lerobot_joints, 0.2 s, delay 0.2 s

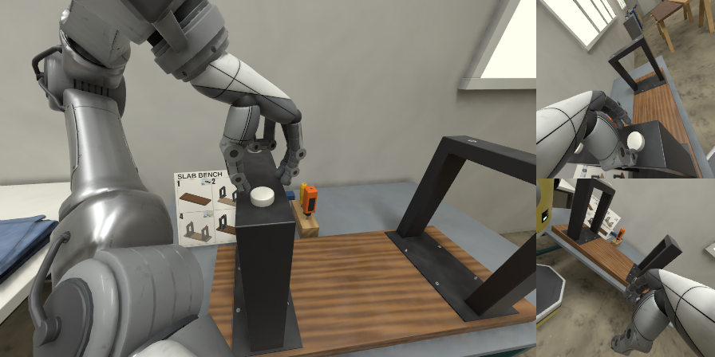R joints 98 132 -92 114 -43 74 124, 335 -456 1011, 0 0 -100, 59 81 0, 68, tips 12 8 134, 24 93 135, 7 93 135, -12 94 131. L joints 135 98 -65 134 -58 94 -122, 263 217 1139, 1 5 -100, -98 22 0, 45, tips 14 -20 134, 25 -81 136, 7 -81 135, -11 -43 71. Torso joints 538. Base. Head 45 30. Camera 115 63 1262, 61 61 -50, 71 -71 0
{"right_j1.pos": 97.6, "right_j2.pos": 132.2, "right_j3.pos": -91.7, "right_j4.pos": 113.6, "right_j5.pos": -43.2, "right_j6.pos": 74.1, "right_j7.pos": 124.0, "right_grip.pos": 66, "right_thumb_x.pos": 11.7, "right_thumb_y.pos": 8.3, "right_thumb_z.pos": 133.7, "right_index_x.pos": 24.5, "right_index_y.pos": 93.0, "right_index_z.pos": 135.4, "right_middle_x.pos": 6.8, "right_middle_y.pos": 93.1, "right_middle_z.pos": 135.4, "right_ring_x.pos": -11.9, "right_ring_y.pos": 93.6, "right_ring_z.pos": 131.1, "left_j1.pos": 134.5, "left_j2.pos": 98.0, "left_j3.pos": -65.5, "left_j4.pos": 133.6, "left_j5.pos": -57.6, "left_j6.pos": 94.3, "left_j7.pos": -121.7, "left_grip.pos": 44, "left_thumb_x.pos": 13.6, "left_thumb_y.pos": -19.9, "left_thumb_z.pos": 133.7, "left_index_x.pos": 25.4, "left_index_y.pos": -81.1, "left_index_z.pos": 135.6, "left_middle_x.pos": 6.7, "left_middle_y.pos": -81.4, "left_middle_z.pos": 135.1, "left_ring_x.pos": -10.7, "left_ring_y.pos": -43.2, "left_ring_z.pos": 71.0, "t1.pos": 538.2, "forward.pos": 0.0, "left.pos": 0.0, "turn_left.pos": 0.0, "pan.pos": 44.9, "tilt.pos": 30.0}

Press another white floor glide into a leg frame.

{"right_j1.pos": 97.6, "right_j2.pos": 132.3, "right_j3.pos": -91.8, "right_j4.pos": 113.7, "right_j5.pos": -43.3, "right_j6.pos": 74.0, "right_j7.pos": 123.9, "right_grip.pos": 66, "right_thumb_x.pos": 12.1, "right_thumb_y.pos": 8.9, "right_thumb_z.pos": 133.7, "right_index_x.pos": 24.5, "right_index_y.pos": 92.4, "right_index_z.pos": 135.1, "right_middle_x.pos": 6.8, "right_middle_y.pos": 92.9, "right_middle_z.pos": 135.4, "right_ring_x.pos": -11.9, "right_ring_y.pos": 93.8, "right_ring_z.pos": 131.2, "left_j1.pos": 134.7, "left_j2.pos": 95.9, "left_j3.pos": -69.1, "left_j4.pos": 132.8, "left_j5.pos": -60.5, "left_j6.pos": 92.1, "left_j7.pos": -121.9, "left_grip.pos": 44, "left_thumb_x.pos": 13.3, "left_thumb_y.pos": -20.1, "left_thumb_z.pos": 133.6, "left_index_x.pos": 25.9, "left_index_y.pos": -80.9, "left_index_z.pos": 135.2, "left_middle_x.pos": 6.6, "left_middle_y.pos": -81.6, "left_middle_z.pos": 134.9, "left_ring_x.pos": -10.7, "left_ring_y.pos": -43.1, "left_ring_z.pos": 71.1, "t1.pos": 539.2, "forward.pos": 0.0, "left.pos": 0.0, "turn_left.pos": 0.0, "pan.pos": 44.9, "tilt.pos": 30.0}
